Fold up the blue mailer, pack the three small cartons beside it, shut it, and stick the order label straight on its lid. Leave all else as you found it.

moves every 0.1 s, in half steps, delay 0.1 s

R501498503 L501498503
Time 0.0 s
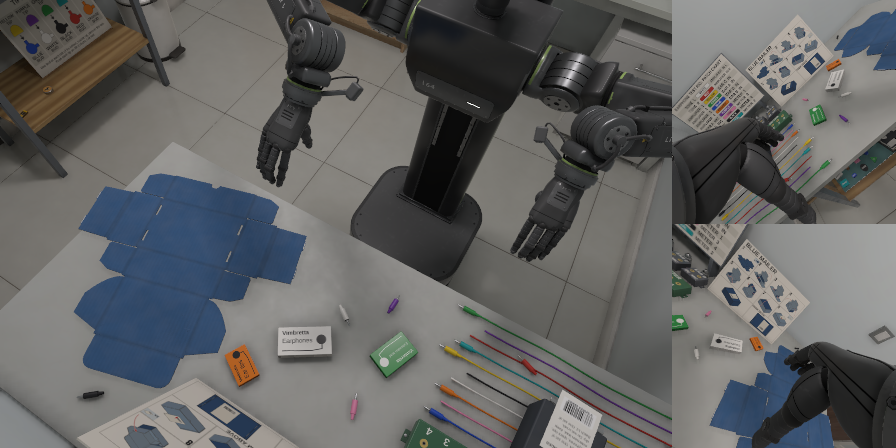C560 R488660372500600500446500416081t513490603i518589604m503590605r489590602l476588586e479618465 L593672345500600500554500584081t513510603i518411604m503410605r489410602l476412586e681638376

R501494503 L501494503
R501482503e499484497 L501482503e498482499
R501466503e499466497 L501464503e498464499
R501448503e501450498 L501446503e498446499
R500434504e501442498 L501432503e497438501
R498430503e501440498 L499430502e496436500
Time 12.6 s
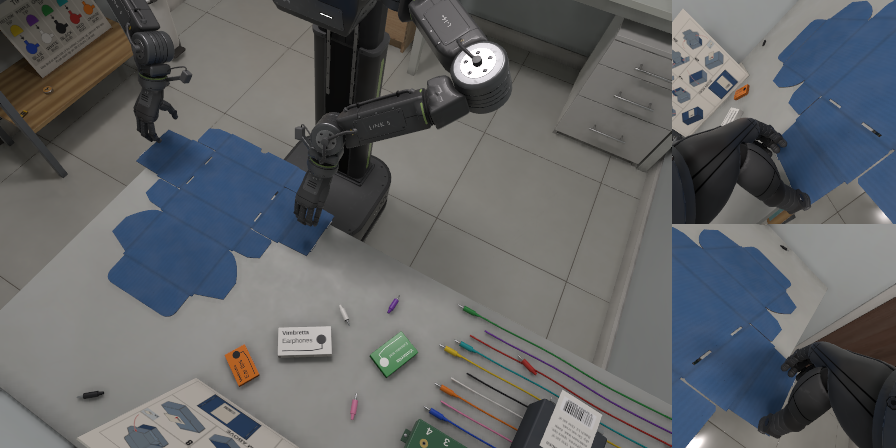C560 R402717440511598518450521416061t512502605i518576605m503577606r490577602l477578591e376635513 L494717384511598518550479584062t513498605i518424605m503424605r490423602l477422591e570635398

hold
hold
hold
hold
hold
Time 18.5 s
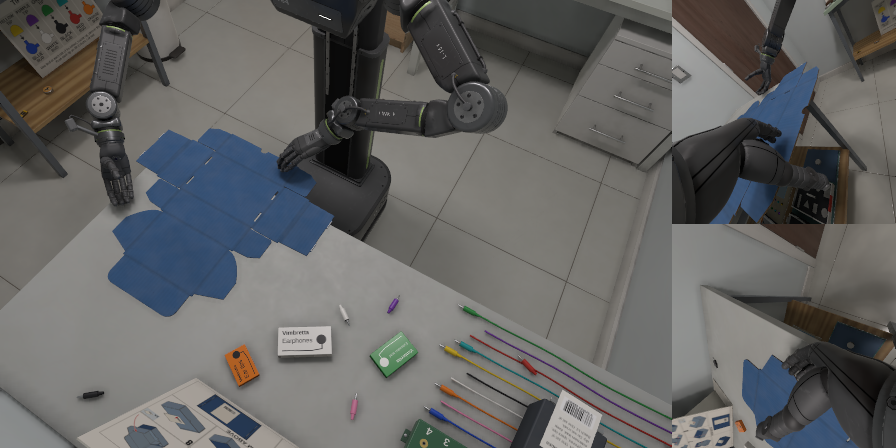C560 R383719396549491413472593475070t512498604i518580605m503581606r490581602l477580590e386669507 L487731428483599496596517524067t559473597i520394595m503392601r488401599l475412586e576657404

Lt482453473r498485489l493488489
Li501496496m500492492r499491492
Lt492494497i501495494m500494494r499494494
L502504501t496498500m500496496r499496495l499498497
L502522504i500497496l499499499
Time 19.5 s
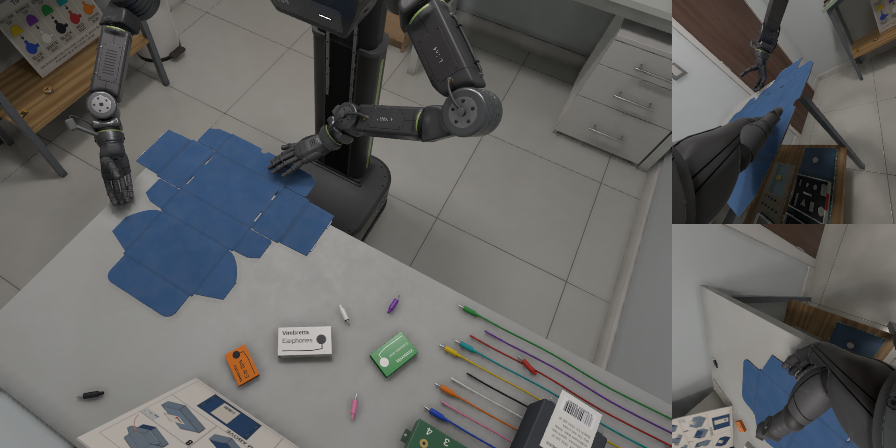C560 R383719396549491413472593475070t512498604i518580605m503581606r490581602l477580590e386669507 L488739429483599496596517524024t547413563i522382585m504371586r485379582l467399575e574662405

L502530504e494516503
R504498498 L502526504500502500500l500498497
R516496477 L501520503i500500499
R529494454t500501500i500499500r500499500l500501500
R540490435i499500500m500499500 L502504501500500500500i500500499m500502502r500501501
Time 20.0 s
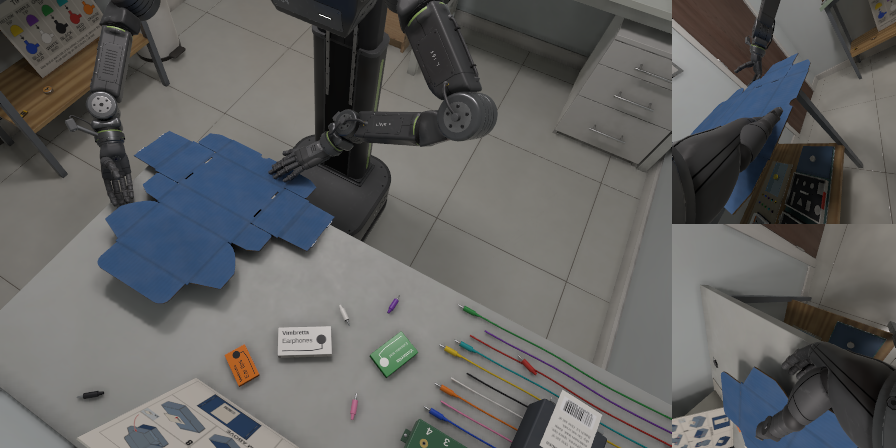C560 R384718394549491413472593475070t512498604i518580605m503581606r490581602l477580590e387669504 L488744430483598496596518523024t547413563i522383585m503370584r485378581l467399575e573664406

R541488429t500503500i500497500m500498500r500498500l500497501 Li501497496
R529478438t500508500i500495500m500492500r500492500l500493502 Lm500502502r501501502
R513470454502502501500t500510500m500490500r500490500l500492502 L500496500m500502502
R503472474t500504500i500495500m500495500r500495500 L491470495499498502500i500497496m500502503
Rt500504500i500495500m500496500r500496500 L481444489500494504500m500502503
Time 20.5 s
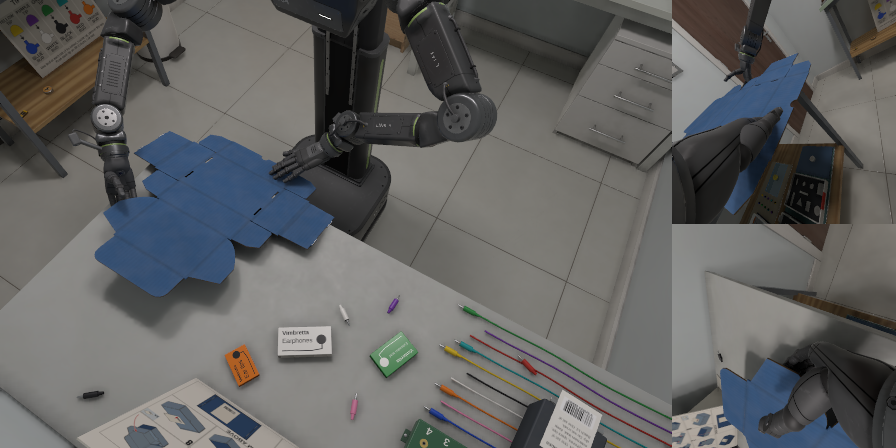C560 R389715382548492413472593475055t512506605i518575605m503572606r490573602l477573592e389667494 L488744429483598496596518523024t547413563i523382585m504371585r486378582l467399575e574664406

Ri500499500m500499500 L458440476498490508500m500501501
Rt501511499i500495500m500497499r500495500l500497500 L439454462497486510500m500499499r499499499e465492480
Rt501519498i500491500m500495499 L422472451495484513500e447506479
R500498500499498502500 L415484444495482513500e439514481
R501498503496496502500t500495500i500499500m500499500r500501500l500501500 L416492445494482515500e440520488
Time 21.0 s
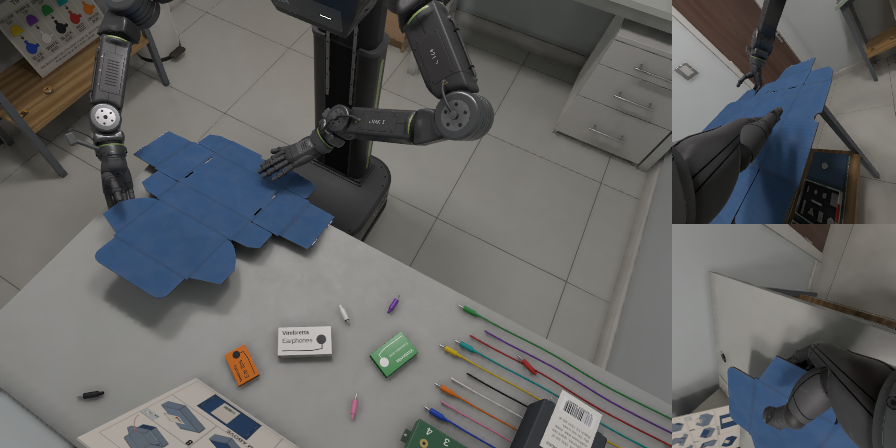C560 R389714381548492413471593476036t513519604i518567605m503568605r490568602l477569592e389666493 L478735423477597492592524530024t547413563i522382585m504371586r485378582l467399574e567663402

R504496505491494504500t499490501i500501500m500499501r500499500l500499500 L422502451495484513500r500500499
R505496507488492505500l500499500 L440522461495488513500
R504496509488492505500t500498500i500498500m500498500r500497500l500497500 L456538472496492511500r501500500
R502494508487492506500 L475548483
R502494508487492506500t500502500i500497500m500497500r500497500l500498500 L486550492496498507500r500500501
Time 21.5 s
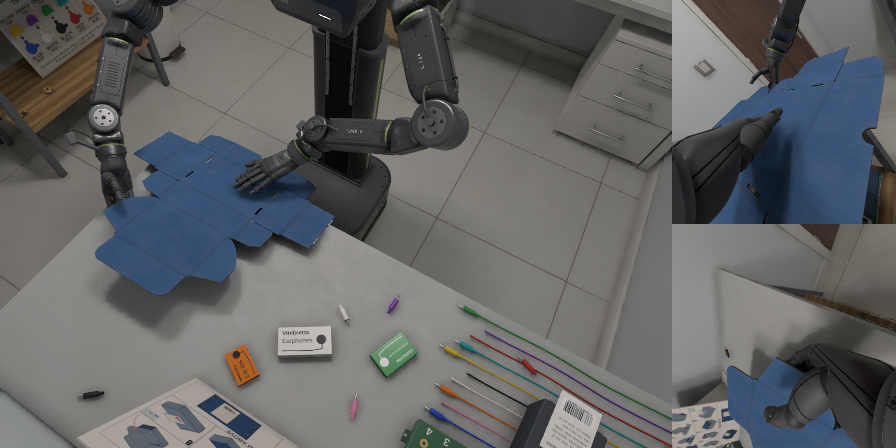C560 R389713382552488416470590469040t513513604i518567605m503566605r490566602l477568592e390670495 L464738414470595488587532538024t547413563i522382585m504371586r485378581l467399574e559669403

R504494509487490506500t500503500i500499500m500499500r500495500l500495500 L495546497m500499499
R502494508488490505500t501509499i500495499m500498499 L498540499r499499499
R501496505489494503500t501516497i500491499m500496499 L500532500i500499498r500501501e488514505
R501498503t501515497r500497499 Lm500501501
Rt499494501i500500501m500500501r500501500l500502500 Li501501500m500502502r500501501l500499499
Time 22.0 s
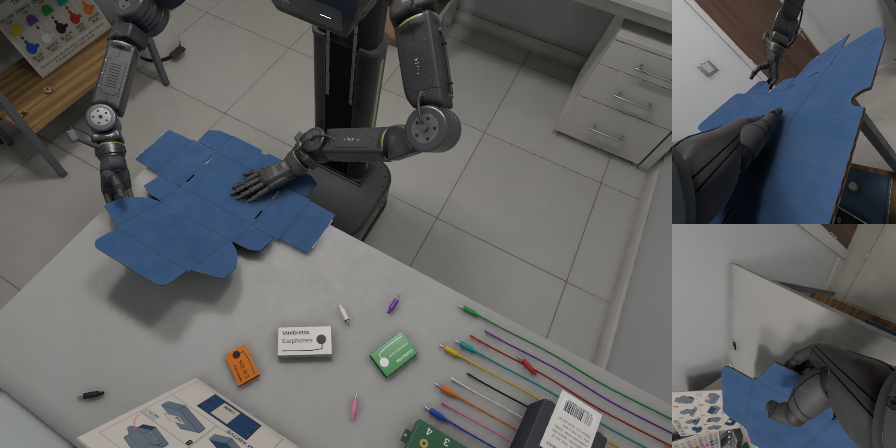C560 R390712383557484420469586460025t514525603i518562605m503563605r489562602l477563592e392674496 L463745413466593485585537537027t547413563i522378580m504368582r485376579l467397572e558674405

Rm500501501r500502500 Li501503503r500501501l499499498
R501498503500500500500i500503500r500503500 Lm500503504r500502502
Rl500501500 Li501504503m500504505r500503503
Lt500500499i501504503m500505505r500504504
R501496503499498502500r500499500 Li501504503m500506506
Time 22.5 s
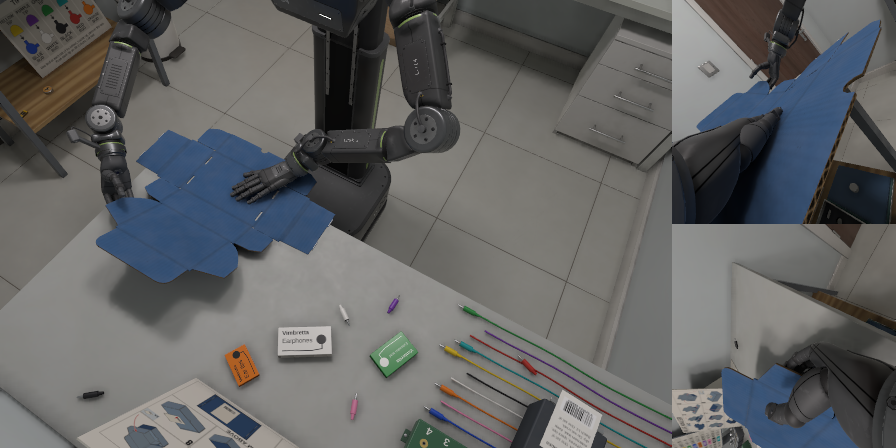C560 R390712383557483420469586460036t512516604i518565605m503565606r489565602l477565592e392675497 L463745413466593485585537537027t547413563i522378580m503369583r485377580l466397572e558674405

R507484508491490508500 Li502502500l500499498
R511470518483482518500m500498499 L503510502504500493500i502504502m501504505r501504504l500499497
R516458525476476525500i500498500 Li502502500m501505505r501503503l500499497
R520454530471474530500m500497499r500498500 Li501502500r500503503l499499496
R522452534470472531500i500498500 Lm500505506l499498496
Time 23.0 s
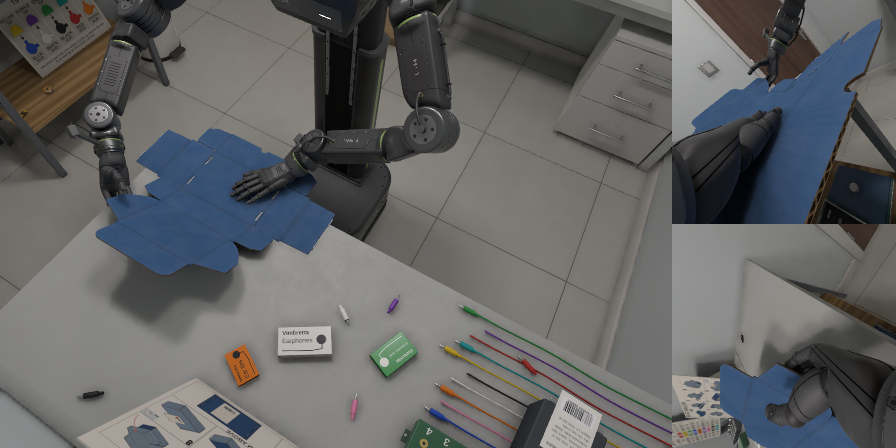C560 R391708386566483427465579450036t512516604i518564605m503564605r489565602l477565592e391676500 L462746413466593485585537537027t547413562i523378578m504369582r485377579l467397572e558674405

R523454536472472532500i500498500 Li501502502m500506507r500503504l499498495
R524456539474474533500 Lt500500501i501502503r500504505l500500501
R526458543475474536500 Lt502501501m500506507l500500502
R528462544474476538500 Lt499500501i500502504m500506508l501503504
R530464547475478539500 Lt499500500i500502504m500507508r500505507
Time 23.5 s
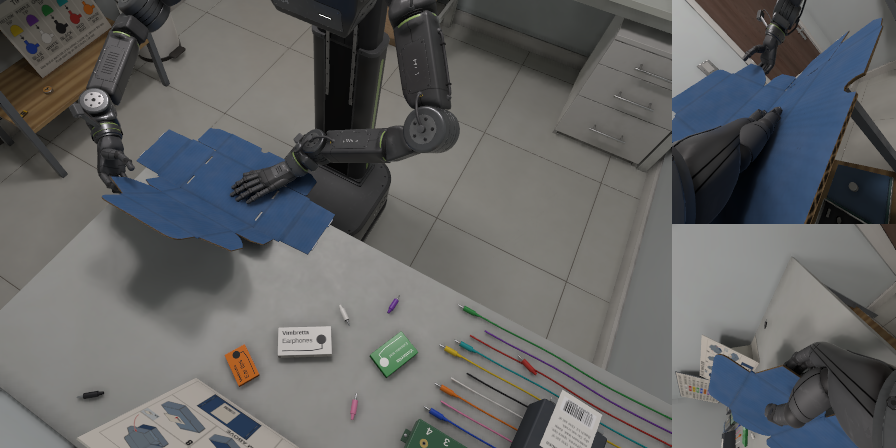C560 R396700394581488443460559430035t512516604i518563605m503563605r489564602l477565592e389676508 L462746413467593485585537537027t547413562i523378578m504369582r485377579l466395569e558674405

R530468547477480540500 Li500503505m500508509r500506507l500501500
R532470548479482541500 Lm500509510r500507508l500500499
R534474549478482543500m501498500r501499499 Lt501500500i500503504m499510510
R535478552480484544500 Lm499510510r500507507
R535482555480486544500 Lr500507507
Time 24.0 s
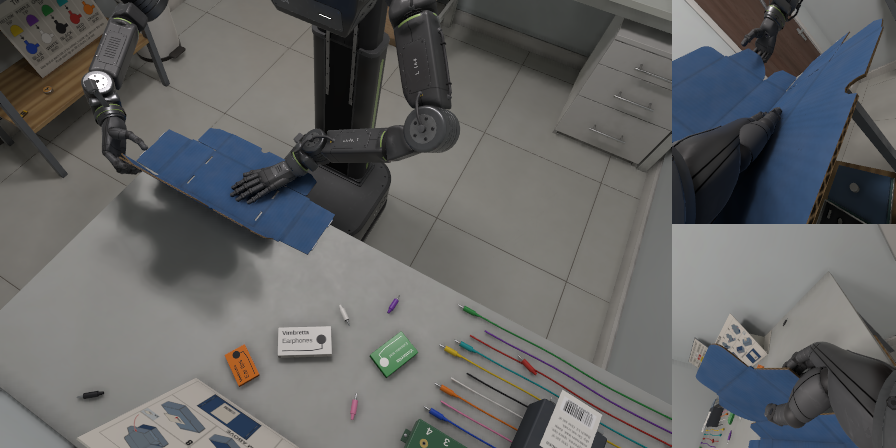C560 R403695404589505455456535417034t512516604i518563605m504563605r490563602l477565592e387675517 L462745413466593484585537537026t547413562i523379580m504370584r485378581l467398573e558674405

R537486556480490544500m500498500 Li500503504m500510510l500499498
R540492562477492544500
R545498570473494542500r499500500 Lm500510510l500499497
R551508580467496537500i500501500 Li500503503
R555516585463496532500m499499500e532534590 Ll500498497
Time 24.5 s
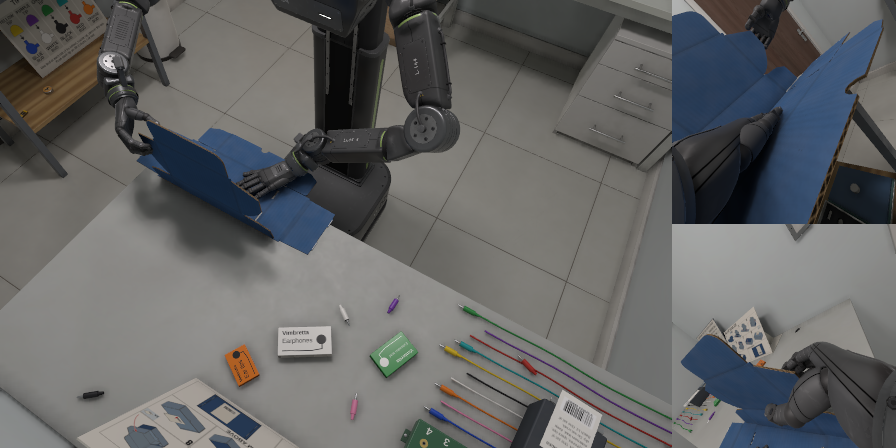C560 R410694416587525457454508411034t512516604i518563605m504563605r490563602l477565592e386674531 L462745413466593484585538537026t547413563i523379581m504371585r485378582l467398573e558674405

R556528587461496531500 Lm500510511l500498496
R554540586460498530500r500499501 Li500503504l499497495
R552552583460500530500 Ll499498497
R549560579459500527500 Li500504504m500511511l500499499
R545570574459502527500 Lm500512512l500499499
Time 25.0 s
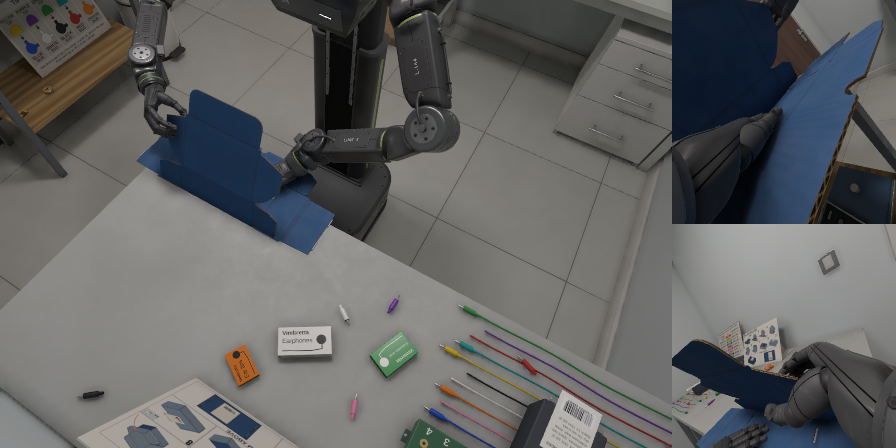C560 R420700432581531451458474413035t512516604i518564605m503562605r489564602l477565592e400687549 L462745413466593484585538537026t547413563i522379581m503370585r485378582l466397572e558674405

R539576569462504526500 Li500504504
R527560550471504518500m500501500 Li500503503m500512511l500499498
hold
R506516513494502503500r500498499
R501504503500500500500t500497500i500502500m500503500r500500499l500503500 Lm500510510
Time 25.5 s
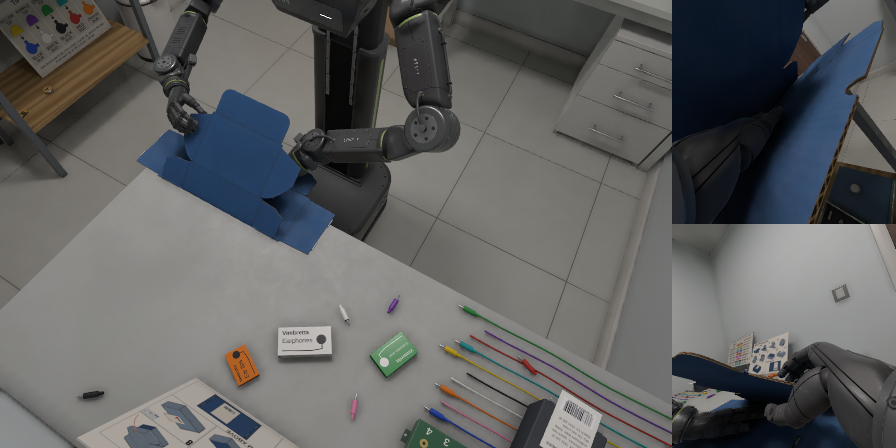C560 R426711442576531443461451422035t512516604i518564605m503563605r489565603l477566592e419698555 L462745413466593484585538537025t547413563i522379581m503371585r485379582l467397572e558674405

R492480486512498491500t500493500i500506500m500507500r500504499l500507500 Li500504504m500511510l500499499
R481456468526496483500r500505499l500508500e410448483 Lr501505506l499499498
R471438451535496476500r500504499l500504500e377424466
R462432437539498472500r500503500 Li500504505
R454434427540500470500l500498500 Lr501506506l500499499
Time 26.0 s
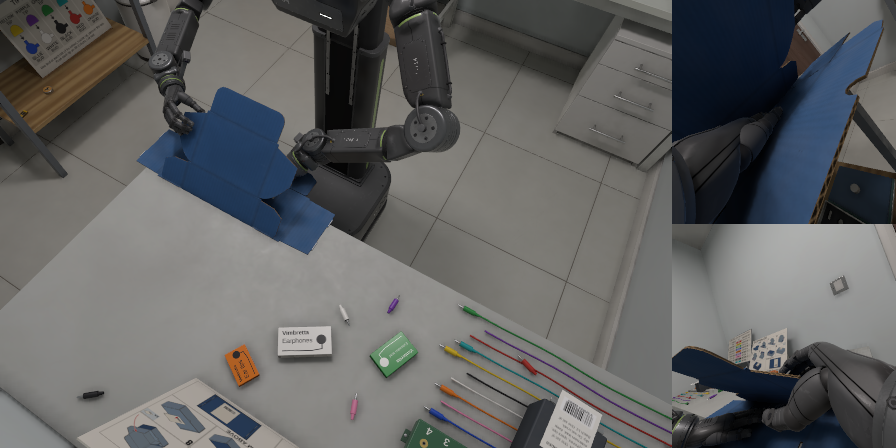C560 R423705438580531449459465416048t512509604i518569605m503570605r489571601l477573592e404689551 L462745413466593484585538537025t547413563i522380581m503371585r485378582l466398573e558674405

R449440420542502471500l500499500 Lr501507507l500498498
R445450415542502471500r500499500 Li500504504
R441460413542504471500r500498500 Lr501505505l500498498
R443472414540504467500 Lm500511511
R445484420535506463500
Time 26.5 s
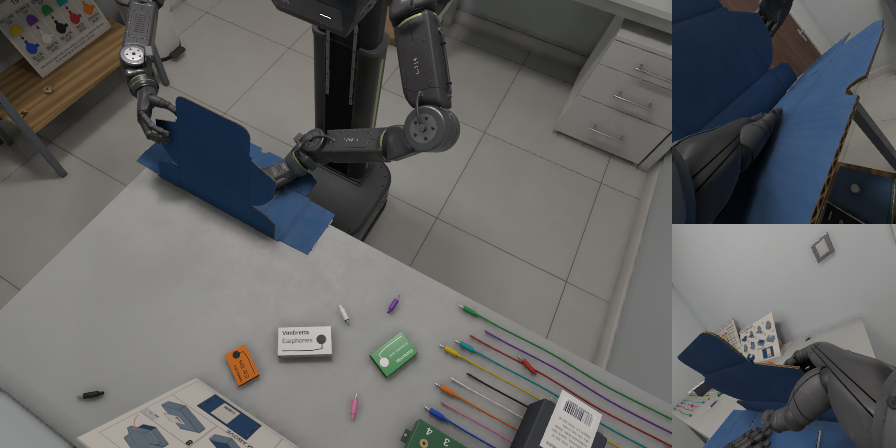C560 R414695422586526457456498410048t512509604i518569605m503570605r489571602l477572592e387675533 L462745413466593484585538537025t547413563i523380581m504371585r485379582l466396571e558674405

R451494425530506460500
R456502431527508458500
R461506436523510456500
R465512441520512456500e507506435
R467516444520514456500
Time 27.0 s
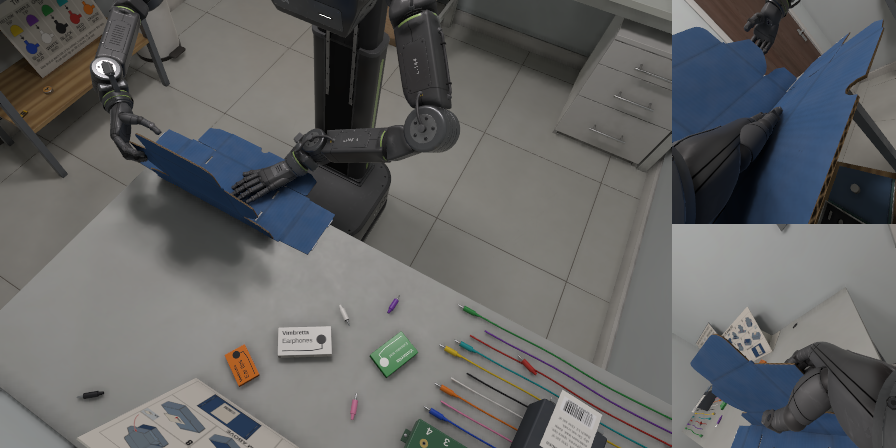C560 R405694408590509457456528415048t512509604i518570605m503570605r489571602l477572592e387675519 L462745413466593484585538537025t547413563i523380581m504371585r485379582l467396571e558674405

R471520451521514459500
R479514465515512470500
hold
Lr500504505
Lm500512511
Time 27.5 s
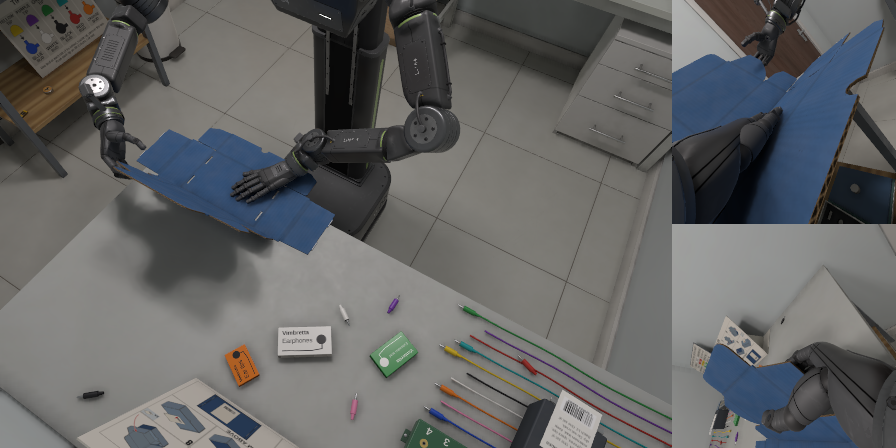C560 R400696400587494451459547422048t512509604i518570605m503570605r489571602l477572592e388676512 L462745413466593484585538537025t547413563i523380581m504371585r485378582l467396571e558674405

R500500500 Lr500504504
Lr501508507
Lr501508507
Lr500504503
R500502500 Li500503504r500503502
Lr500503502
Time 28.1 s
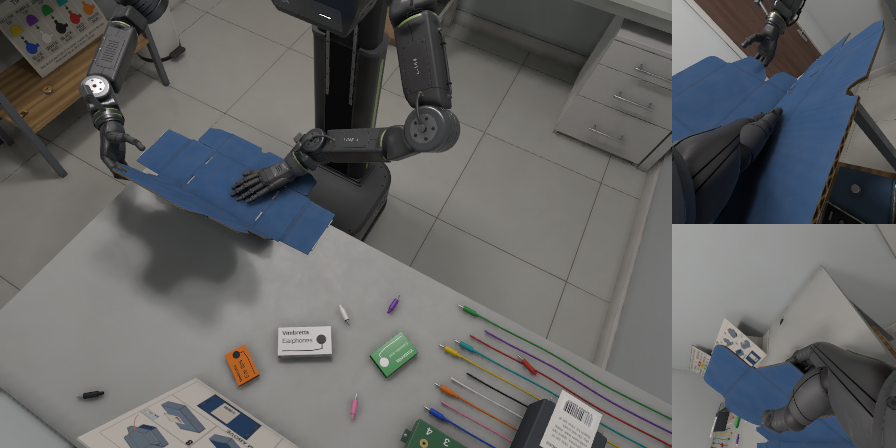C560 R400696400587494451459547422048t512509604i518570605m503570605r489571602l477572592e388676512 L462745413466592484585538537024t547413563i523380582m504372586r485379584l467396571e558674405

Lr500503502
Li500502503r500503501
Li499504504
Li499505505r500503500
Li499507507m501511511r501504502
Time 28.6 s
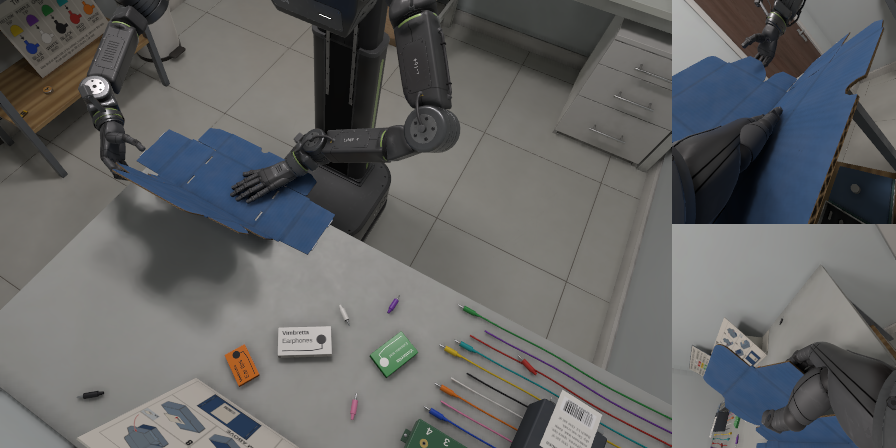C560 R400696399587494451459547422048t512509604i518570605m503570605r489571602l477572592e388676512 L462745413466593484585538537025t547413563i522380582m504371585r485379582l467396571e558674405

Li500503503r501503501
R481502510 L503502502r500501501
R445504531 L503482502505502491500i500502502r500501502
R428506549499500506500 L501470498503506490500
R437508561496500514500 L496466495503514488500i500501500r500501502
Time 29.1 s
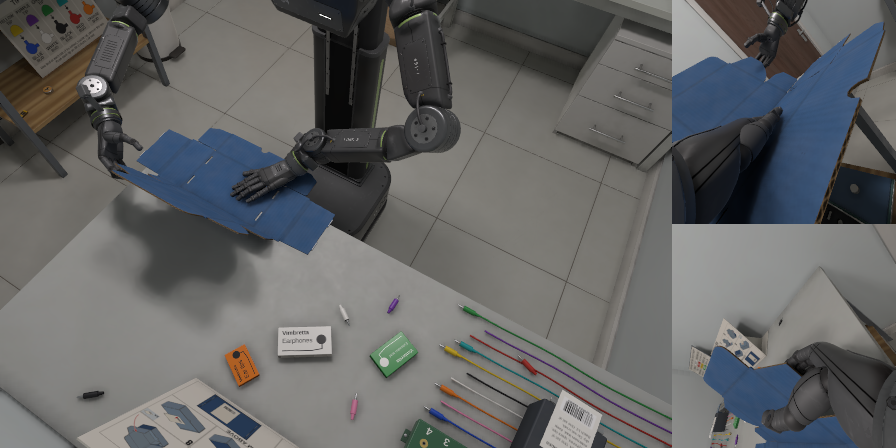C560 R395697402587495451458547422048t512509604i518570605m503570605r489571602l477572592e388676514 L462743413467593485585536537022t547413563i522382585m504374589r485381582l467396571e558672404

R469512563492502523500 L491470492503520488500i500498497m500509507
R505514560487502534500 L487472490500524488500i500496495m500505504r500500501
R533518556485504542500 L487476490500526488500m500501501
R550520554485504547500 L486476488500526488500m500493494
R557520553484504548500m500499500r500499500 L486478488500526488500i501497496m500491492r500498499
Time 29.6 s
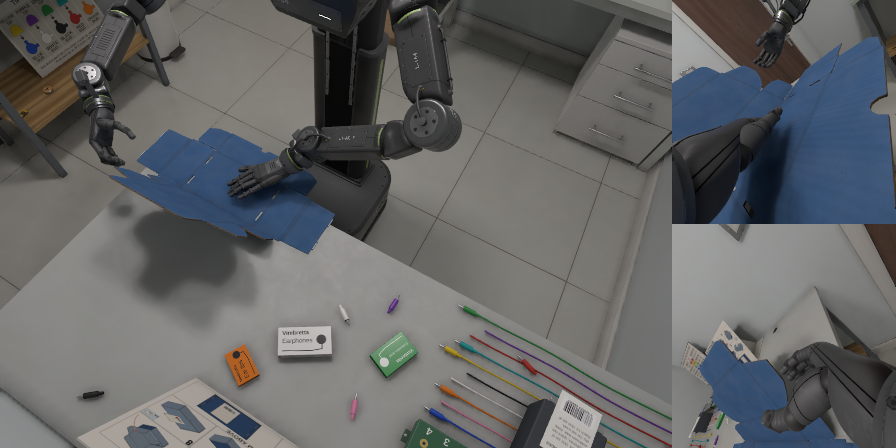C560 R392700413586508449449533420048t512509604i518570605m503570605r489571602l477572592e387676527 L460738411472596490592529524018t547413562i522383585m504382596r485381584l467396571e555663399

R559520554484504548500e502494568 L486478488500526488500m500492493
R559520554484504548500 L485478489500526488500m500494493r500498498
R559520554484504548500 L485478489502526489500
R561520554484504548500t500501500i500499500l500499500 L485480487502526489500
R561520554484504548500 L485480487500526488500
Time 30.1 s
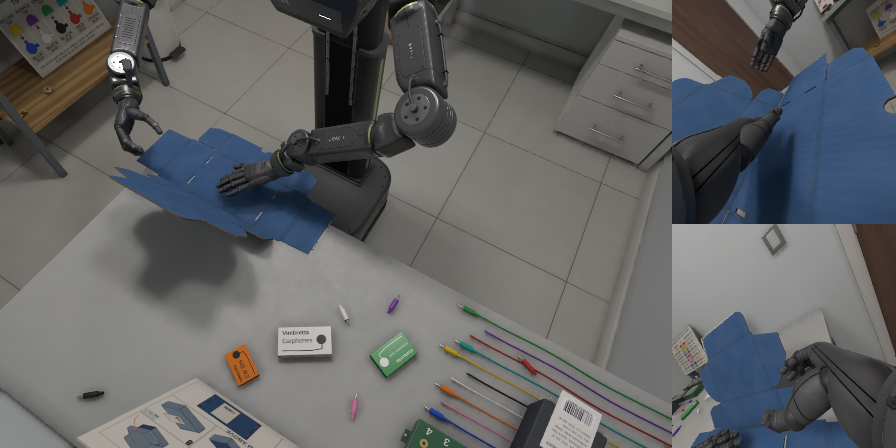C560 R402706423577530444440505420048t512509604i518570605m503569605r489570602l477572592e388674540 L457734409478597495597522507023t547413562i522382585m504372586r485379582l467396571e547652395

R561520554484504548500 L485482487499524490500
R560520553484502548500 L486482488499524490500
R561522554484502548500m500499500r500499500 L486482488500524488500
R561522554484504548500 L485484489500526488500
R561522554484504548500e537520549 L486484488500526488500
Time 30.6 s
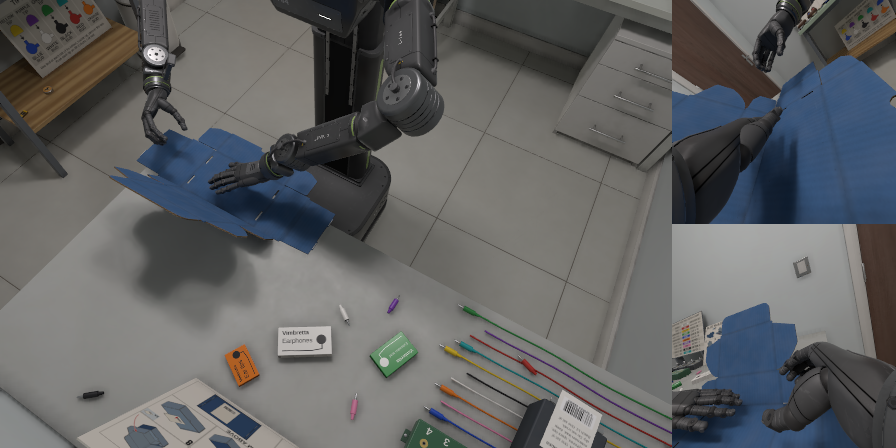C560 R413711434562547437441475423047t512510604i518569605m503569605r489569602l477571592e392676551 L454731406485599498598515490024t547413562i522382585m504371585r485379582l467396571e537640394

R561522554484504548500 L486486488500526488500
R561522554484504548500t500501500l500499500 L486486488499526490500
R561522554484504548500 L485486489499526490500
R562522552484504548500 L485486489499526490500
R564524553484504548500 L485486489500526488500
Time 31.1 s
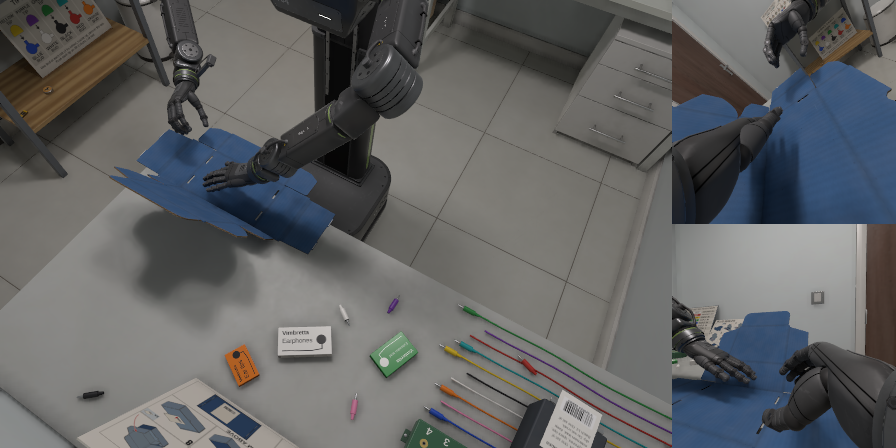C560 R424716444542558430451449429046t512510604i518569605m503569605r489569602l477570592e400679560 L451728404492600499596508472024t547413562i522382585m504371585r485379582l467396571e526631395

R564524553484504548500i500499500 L485488489500526488500
R563524555484504548500 L485488489500524488500e451480518
R561526554484504548500 L487490490499520490500e464488514
R561528551484504548500
R561538547484502544500m500499500r500499500
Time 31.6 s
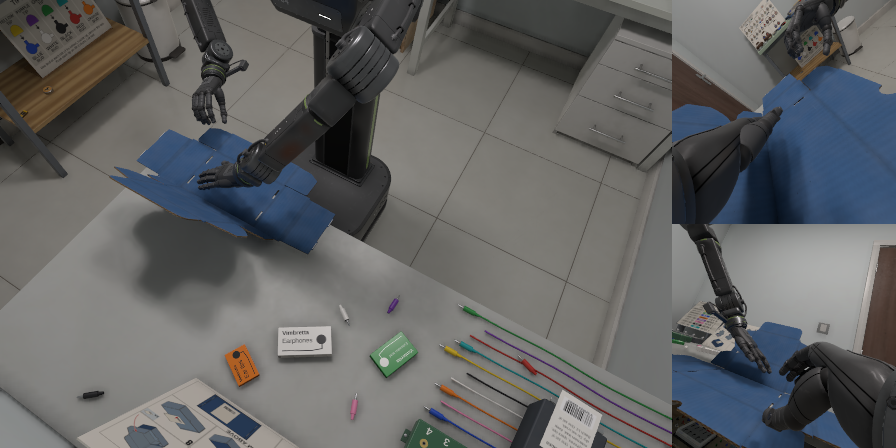C560 R435721455519560422470428437045t512510604i518568605m503569605r489569602l477570592e407682566 L448726402499600500590501457024t547413562i522382585m504371585r485379582l467396571e517627398

R559550538487502539500
R554570526490502529500 L503498499500502500500
R549590514494502519500
R546608504496500511500
R544620495
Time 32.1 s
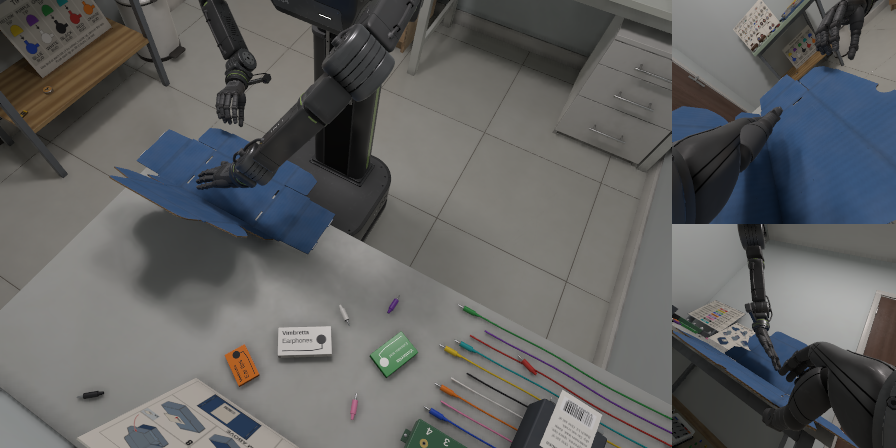C560 R445734460504556417486418444045t512510604i518568605m503568605r490568602l477570592e417691565 L448726402500600500589500455024t547413562i522382585m504371585r485379582l467396571e516627399

R536604493
R525568496
hold
R504512500
hold
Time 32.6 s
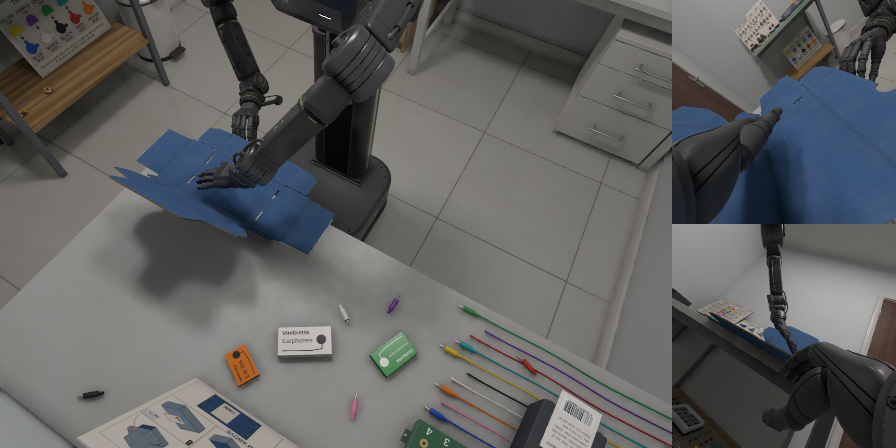C560 R451749459504555417488417445045t512510604i518568605m503568605r490568602l477570592e423698559 L448726401500600500589500455024t547413562i522382585m504371585r485379582l467396571e516627399

hold
hold
Lt503502500i500498497
Lt519518508i499499498m500502502
Lt524546522i497501501m500508505r501503502l501499499
Lt508574532i496505503m499513505r503504503l504499499
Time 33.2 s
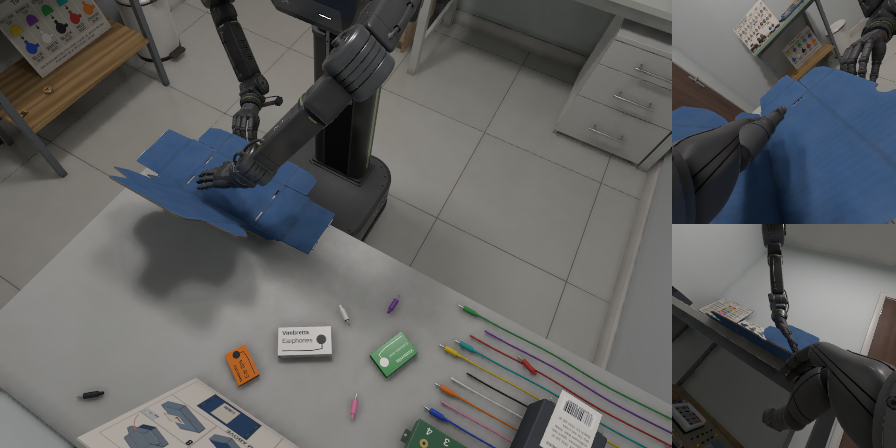C560 R451749459504556417488418444045t512510604i518568605m503568605r490568602l477570592e423698559 L448726401500600500589500455037t563428570i521383586m504374588r486379582l467396571e516627399

Lt471588527i497507504m499512503r504508505l506499499
Lt445579508i498505502m500510501r503505503l506499499
Lt454549496m500505500
Lt473525490r500503501
Lt490509494l501500500
